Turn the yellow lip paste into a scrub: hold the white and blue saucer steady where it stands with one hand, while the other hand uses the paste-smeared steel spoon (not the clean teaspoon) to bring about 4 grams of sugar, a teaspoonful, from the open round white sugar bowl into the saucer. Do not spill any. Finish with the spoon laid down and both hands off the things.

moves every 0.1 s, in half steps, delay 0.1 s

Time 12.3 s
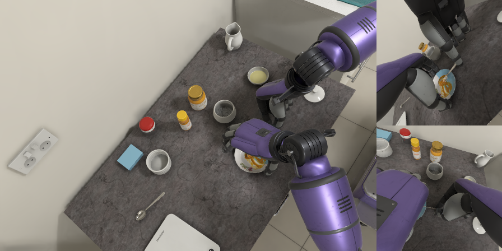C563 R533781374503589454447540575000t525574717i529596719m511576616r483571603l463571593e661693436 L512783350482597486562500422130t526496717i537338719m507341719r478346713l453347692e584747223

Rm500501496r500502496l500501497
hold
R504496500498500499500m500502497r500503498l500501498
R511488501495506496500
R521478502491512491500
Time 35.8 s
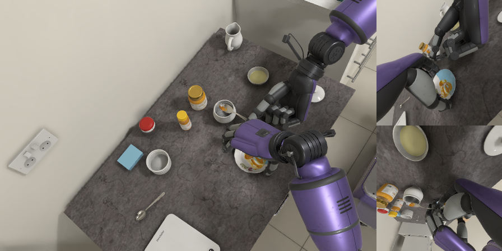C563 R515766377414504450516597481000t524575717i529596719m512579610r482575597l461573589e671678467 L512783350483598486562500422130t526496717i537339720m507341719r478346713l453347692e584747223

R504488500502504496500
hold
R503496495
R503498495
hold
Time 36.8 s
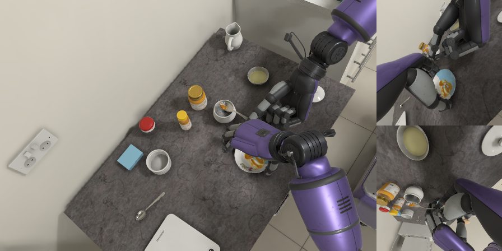C563 R515765377413505450516597483000t523575717i529596719m512579610r482575597l461573589e669668464 L512783350483598486562500422130t526496717i537339720m507341719r478346713l453347692e584747223

R504496495
R515496492499500497500
R526496488499496497500
R541496484502492496500e520558532
R553496482504486497500e525562539
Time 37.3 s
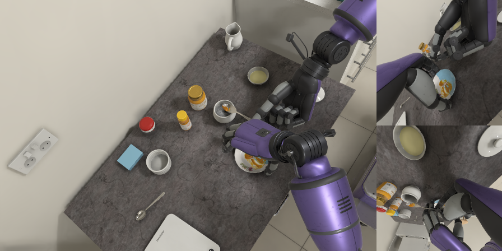C563 R519765375415506448517597484000t523575717i529596719m512579610r482575597l461573589e670667465 L512783350483597486562500422130t526496717i537339720m507341719r478346713l453347692e584747223

R562496481503486495500e527554540
R568494475503482495500e529554541 Lt501491501i500505500m500503501
R573494473504478495500e526550537
R574494472507472499500t502516494e527552536
R566494465507470499500e520554523
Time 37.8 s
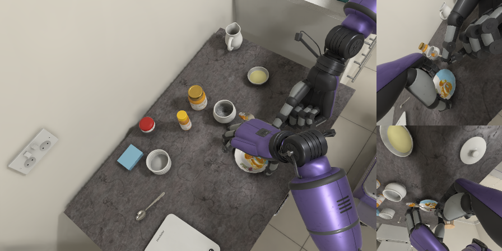C563 R537765369425513435523597493000t523575717i529596719m512579610r482575597l461573589e676669475 L512783350482597486562500422130t527496717i537338719m507341719r478346713l453347692e584747223

R555498456507470499500e508556506
R536498444505474498500e492556485
R524502438504478497500e483554472
R515504438504478497500e476556462
R507504444505478498500e476564457
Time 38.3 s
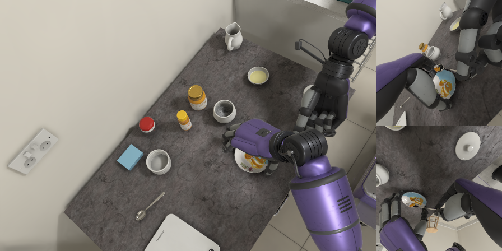C563 R549766356443519420527596504000t523575717i529596719m512579610r482575597l461573589e676673475 L512783350482597486562500422130t527496717i537338719m507341720r478346713l453347692e584747223

R499506466511476496500e478570454
R493510488515472496500e475568446
R486510511520472496500e475558441
R483510521524476496500e471546432
R484508523526478497500e469534427
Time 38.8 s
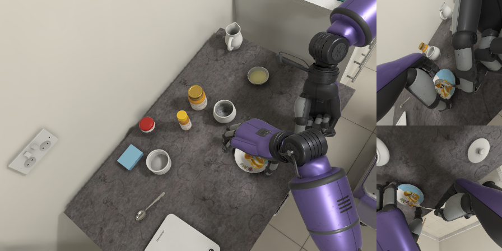C563 R549770351466534412529593524000t523575717i529596719m512579610r482575597l461573589e670684464 L512783350482597486562500422130t527496717i537338719m507341720r478346713l453347692e584747223

R485510522529478501500e468524424
R485510522530480503500e471506428
R488510521528478507500e474502434
R489508522529478510500e478504440
R491508522531478510500
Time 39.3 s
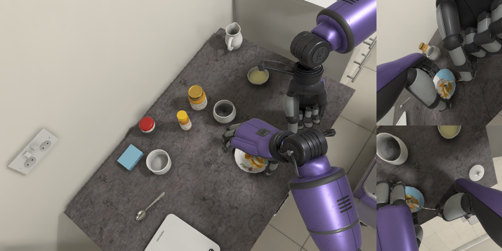C563 R546774358486555418519583552000t523575717i529596719m512579610r482575597l461573589e663685447 L512783350482597486562500422130t527496717i537338719m507341720r478346713l453347692e584747223

R490504520530478512500
R489502519529478514500e483502452
R489502519529478514500e488508456
R489502517527478513500e492506463
R490502515528478516500e493508472
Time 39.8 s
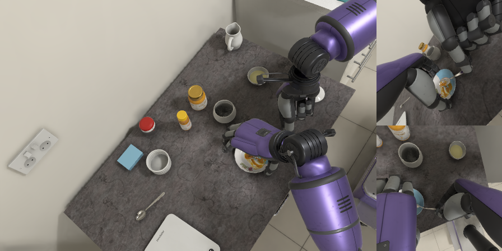C563 R544777365497573432497568573000t523575717i529596719m512579610r482575597l461573589e660683438 L512783350482597486562500422130t527496717i537338719m507341720r478346713l453347692e584747223

R490502515527480518500e497510483
R489500513525480521500e501518494
R489500513525478521500e504520500
R490502511523478522500e505530504
R489504513523480522500e507534508
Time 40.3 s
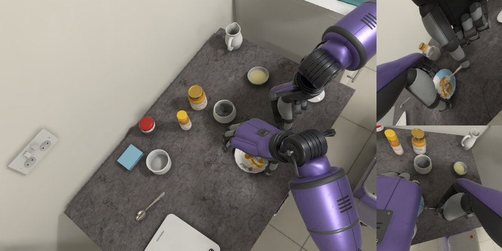C563 R541779370497587450470547583000t523575717i529596719m512579610r482575597l461573589e660683438 L512783350482597486562500422130t527496717i537338719m507341720r478346713l453347692e584747223

R489504513522480524500e513542515
R489502513519480525500e517542524
R491504509516480526500e520550528 Lt499491501i499506501
R490506511515480528500e522550533
R492506507513482524500e523552527
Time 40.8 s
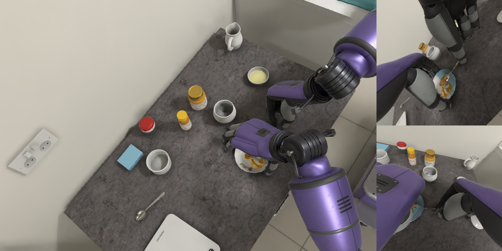C563 R536780375485593466446522582000t523575717i529596719m512579610r482575597l461573589e663691444 L512783350482597486562500422130t526496718i537338719m507341720r478346713l453347692e584747223

R495504506508488520500e522552519
R499500502503494512500e515540510
R502500501
hold
hold
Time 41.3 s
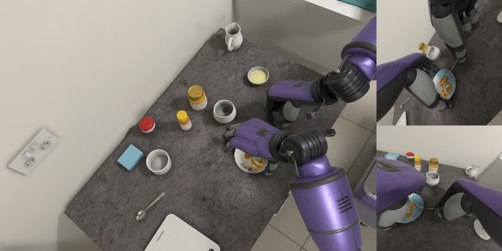C563 R535781377477593470438510578000t523575717i529596719m512579610r482575597l461573589e667699450 L512783350482597486562500422130t526496718i537338720m507341720r478346713l453347692e584747223

hold
hold
hold
hold
R511490501495506496500
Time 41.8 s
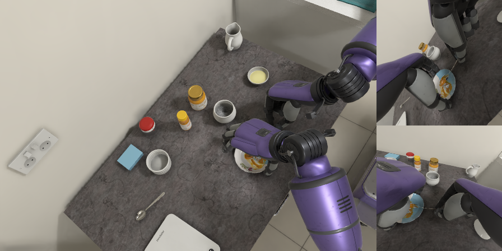C563 R535781377477592469438510578000t523575717i529596719m512579610r482575597l461573589e667699450 L512783350482597486562500422130t526496718i537338720m507341720r478346713l453347692e584747223

R521480502490512488500
R530472503486518484500
R532470502481522480500
R535472501479524479500 Lt501491501
R533474501479524479500e493482496
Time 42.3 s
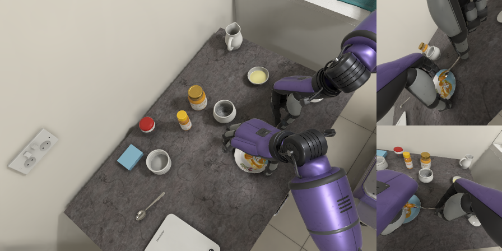C563 R541776377482590461453527584000t523575717i529596719m512579610r482575597l461573589e667699451 L512783350482597486562500422130t526496718i537338720m507341720r478346713l453347692e584747223

R531474500479522479500e491466500
R528472502479522479500e492460503
R525470503477522478500e493462501
R523470507477524478500e493464501
R519470507478524481500e492470498
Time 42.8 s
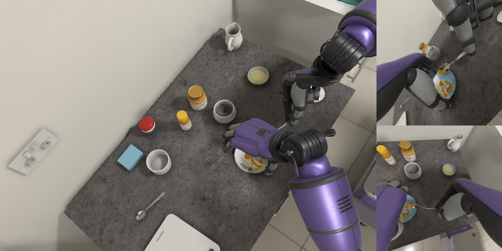C563 R549769377486583447480550584000t523575717i529596719m512579610r482575597l461573589e667691454 L512783350482597486562500422130t526496718i537338720m507341720r478346713l453347692e584747223

R517472506478522481500e494470499
R513470504478522481500e496470498
R511470505477524482500e495484496
R508470506477524482500t503516495i502485495e495486496
R506474505475522483500e494492495
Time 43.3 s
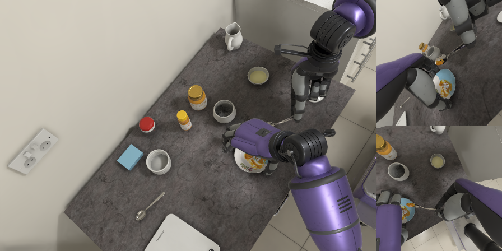C563 R552761377484573434509568573000t523575717i529596719m512579610r482575597l461573589e667683458 L512783350482597486562500422130t526496718i537338720m507341720r478346713l453347692e584747223

R502476505477524484500e498504495
R499474502476524486500e498504495
R497478501476524486500e498500495
R494480499475524488500e498508495
R489484499476524490500e498516495
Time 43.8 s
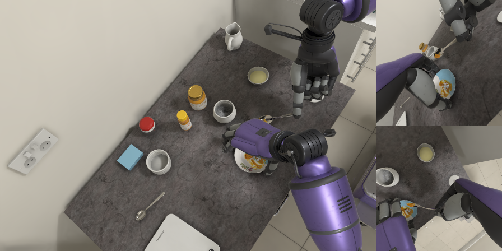C563 R551755377476560424534579551000t524575717i529596719m512579610r482575597l461573589e668680461 L512783350482597486562500422130t526496718i537338720m507341720r478346713l453347692e584747223

R489486495476526490500e498514495
R486488493475526492500e496518494
R482488491475526492500e500512496
R480490495475526492500e496510494
R477488498475526492500
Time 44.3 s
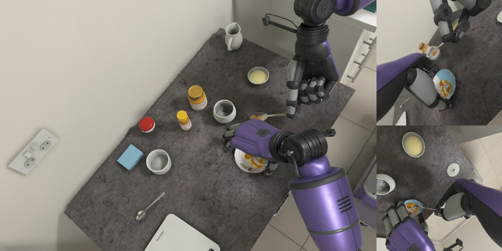C563 R546751375461545420552583522000t524575717i529596719m512579610r482575597l461573589e670681464 L512783350482597486562500422130t526496718i537338720m507341720r478346713l453347692e584747223

R476488499475526492500
R474490498475526492500e497530488
R470490499474526494500e496516489
R469488500474526494500e497524488
R468488502477528493500e496528485
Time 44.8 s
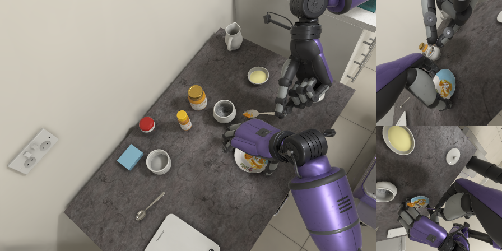C563 R536748375445531423560579488000t524575717i529596719m512579610r482575597l461573589e672684466 L512783350482597486562500422130t526496718i537338720m507341720r478346713l453347692e584747223

R464492505477528493500e495524482
R462490504476528495500e494528481
R462492506476528495500e493536479
R460494509477528493500
R457494510477528493500
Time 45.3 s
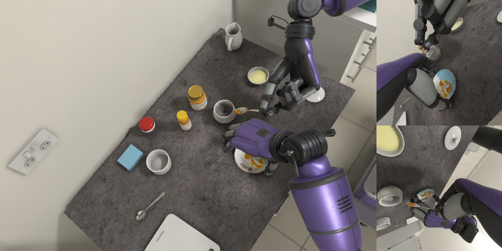C563 R524745377428520434559567456000t524575717i529596719m512579610r482575597l461573589e673689466 L512783350482597486562500422130t526496718i537338720m507341720r478346713l453347692e584747223

R455496509476530495500
R456498508476530495500e488528470
R461498508480526495500e486516469
R469496509486520497500e487518467
R487500505
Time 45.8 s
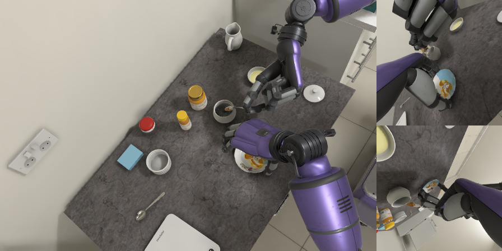C563 R511744381415515449551551431000t524575717i529596719m512579610r482575597l461573589e672694463 L512783350482597486562500422130t526496718i537338720m507341720r478346713l453347692e584747223

R498498504
hold
hold
hold
hold
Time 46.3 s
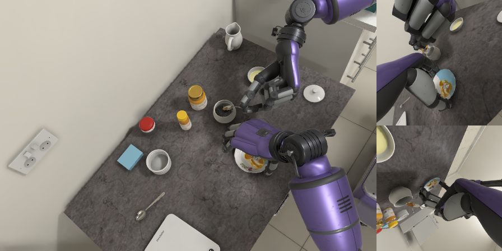C563 R510744381414513451548550428000t524575717i529596719m512579610r482575597l461573589e672695463 L512783350482597486562500422130t526496718i537338720m507341720r478346713l453347692e584747223

hold
Re485496475
Re483488476
Re484488474
R502502501496500500500
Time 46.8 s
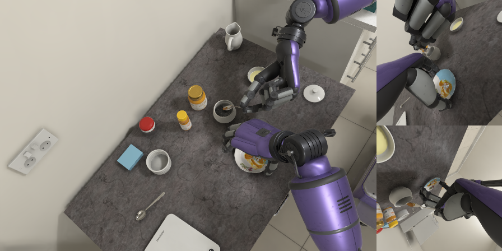C563 R510745381414513452548550428000t524575717i529596719m512579610r482575597l461573589e672693464 L512783350482597486562500422130t526496718i537338720m507341720r478346713l453347692e584747223

R498510504492502498500
R496526507488502497500
R493528510485504495500
R493528510484504492500
R492524507486506491500
